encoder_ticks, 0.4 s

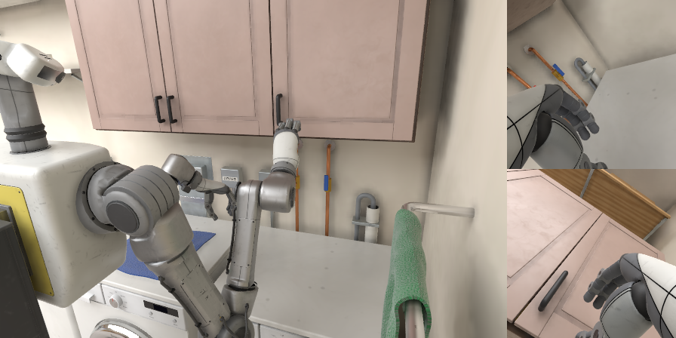R joints 8 13 20 144 30 -32 -4, 550 -377 535, 99 8 -9, 9 1 100, 39, tips 14 23 135, 25 78 135, 6 78 136, -11 79 132. L joints 66 26 -76 119 29 -71 64, 534 -139 262, 10 -9 -99, -70 70 -14, 39, tips 14 -23 134, 25 -78 135, 7 -78 135, -11 -79 132. Torso joints 888. Camera -328 -644 754, 87 38 -32, 39 -92 -5
2144,2198,2280,3684,2384,1681,2004,39,14,23,135,25,78,135,6,78,136,-11,79,132,2793,2342,1187,3399,2375,1242,2777,39,14,-23,134,25,-78,135,7,-78,135,-11,-79,132,888

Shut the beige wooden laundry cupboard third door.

done
